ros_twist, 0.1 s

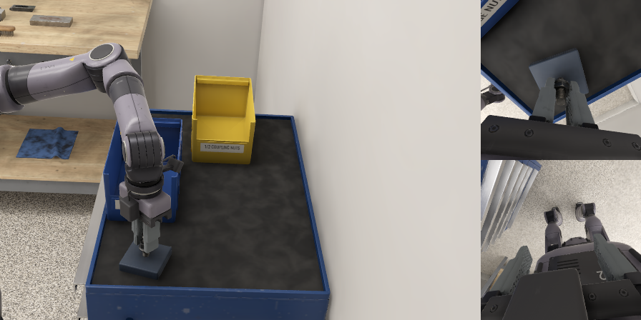R 274 50 244, 0 0 -100, 0 -100 0, 94. L 530 306 56, 1 0 -100, 100 -2 1, 20. Camera 1236 -267 858, -54 63 -55, 73 68 7

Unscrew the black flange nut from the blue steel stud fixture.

right_twist: {linear: {x: 0.000, y: 0.000, z: 0.000}, angular: {x: 0.00, y: 0.00, z: 0.00}}
right_gripper: {position: 0.094}
left_twist: {linear: {x: 0.000, y: 0.000, z: 0.000}, angular: {x: -0.01, y: 0.01, z: 1.52}}
left_gripper: {position: 0.033}
